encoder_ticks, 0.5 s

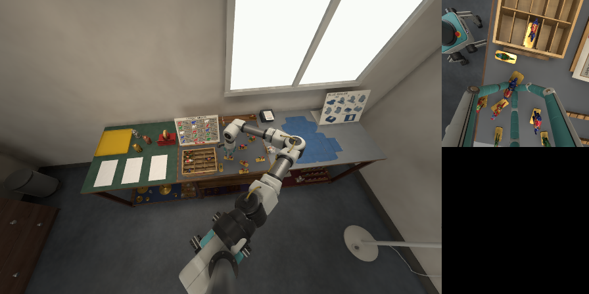R joints 58 88 -70 101 -94 77 -112, 398 -484 128, 0 0 -100, 58 -82 0, 10, tips 0 -22 202, 6 1 199, -6 1 199. Torso joints 389. Base. Head -44 58. Camera 40 -61 1140, 38 -36 -85, -69 -72 0
2710,3053,1246,3195,979,2924,770,10,0,-22,202,6,1,199,-6,1,199,389,0,0,2048,1549,2708

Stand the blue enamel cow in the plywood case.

2786,2941,1231,3184,968,3001,1278,0,0,-13,200,4,-5,197,-4,-5,197,390,0,0,2048,1551,2709
